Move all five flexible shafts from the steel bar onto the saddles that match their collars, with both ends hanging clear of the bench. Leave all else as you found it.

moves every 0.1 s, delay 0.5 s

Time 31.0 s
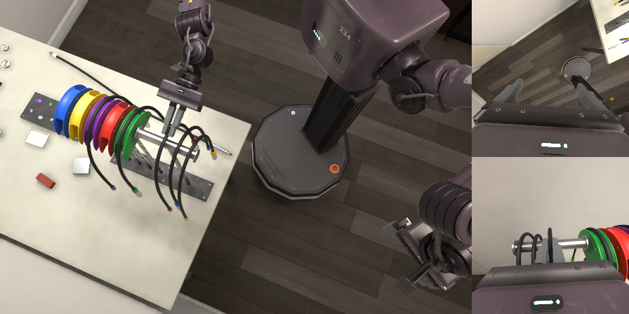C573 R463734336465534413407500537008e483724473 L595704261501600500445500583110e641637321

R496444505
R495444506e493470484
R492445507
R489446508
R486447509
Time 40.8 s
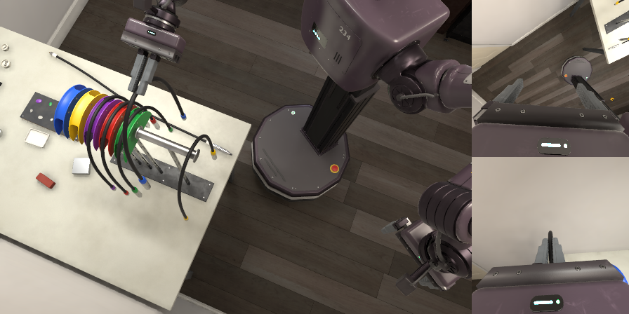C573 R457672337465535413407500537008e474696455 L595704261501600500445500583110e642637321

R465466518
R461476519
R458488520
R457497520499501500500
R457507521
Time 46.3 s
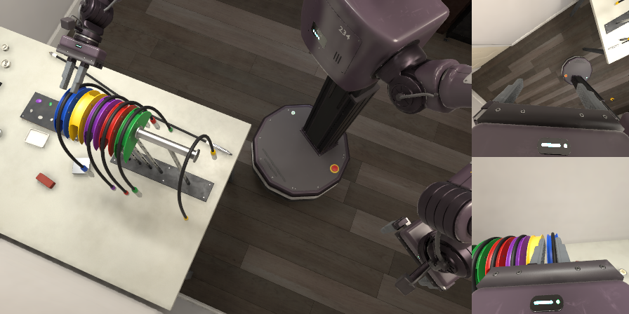C573 R398732365464531412407500537020e482720472 L594704261501600500445500583110e642637321

R548499481
R548499481
R549500482501499499500
R549500482e498505492
R549499481e497506489
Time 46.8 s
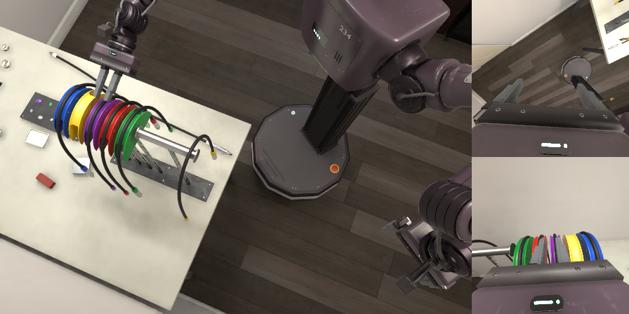C573 R423729357464532412407500538020e486721481 L595704261501600500445500583110e641637321

R549499481
R548500482
R548500482501500500500
R544499483
R538499485
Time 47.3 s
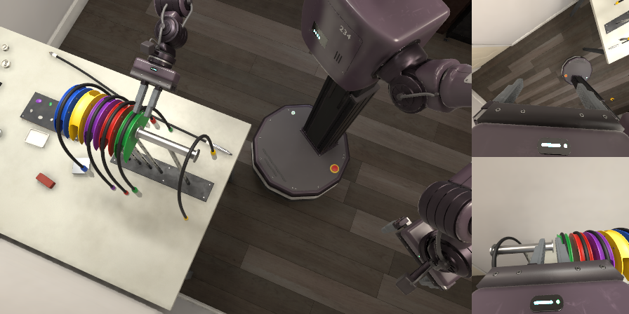C573 R450729346465533412407500537020e487725480 L595704261501600500445500583110e641637321

R528499490
R517499495
R508501499
R503502502
R501501502
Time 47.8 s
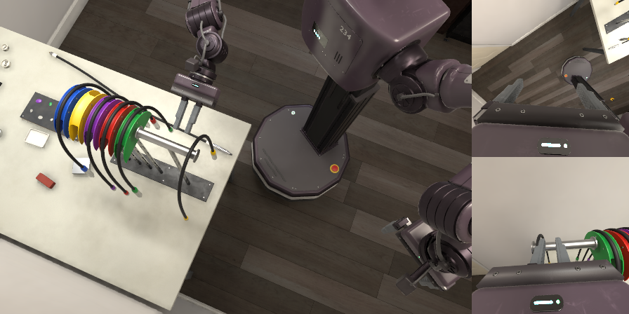C573 R475729335465534413407500537020e486731470 L595704261501600500445500583110e641637321

hold
hold
hold
hold
R500499502
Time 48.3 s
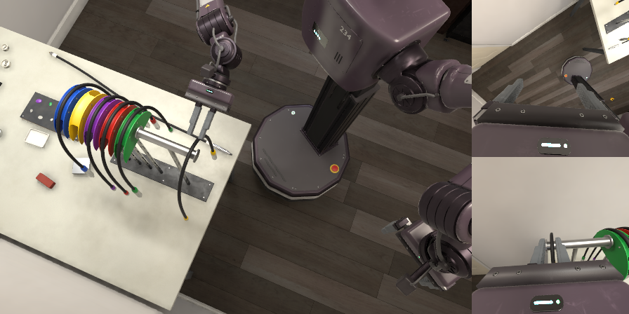C573 R482730333465534413407500537020e486734465 L595704261501600500445500583110e641637321

R499499503
hold
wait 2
R499507499e499499500
R497515497e501502501
R497518498500500500500
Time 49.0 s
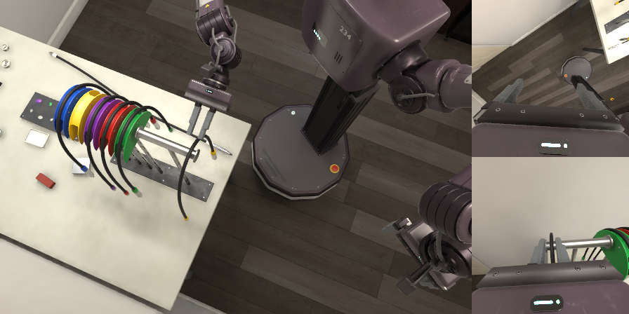C573 R481730333465534413407500537020e486734465 L595704261501600500445500583110e641637321

R499518500
R500514501
R500508502
hold
hold
R501499501
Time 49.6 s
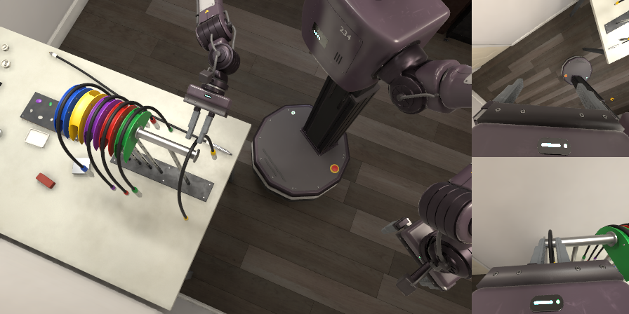C573 R481735331465534413407500537020e486735466 L595704261501600500445500583110e641637321

R501499501500500500480
hold
hold
hold
hold
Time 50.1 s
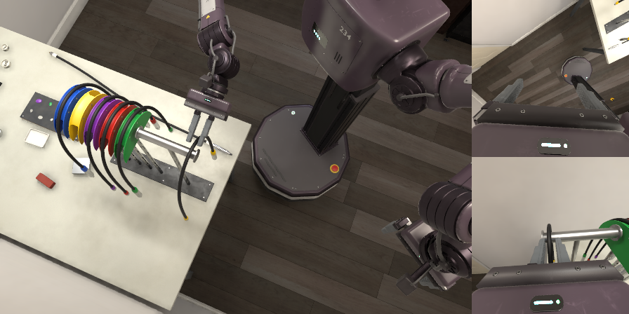C573 R480740331465534413407500537020e488736467 L595704261501600500445500583110e641637321

hold
hold
hold
hold
hold
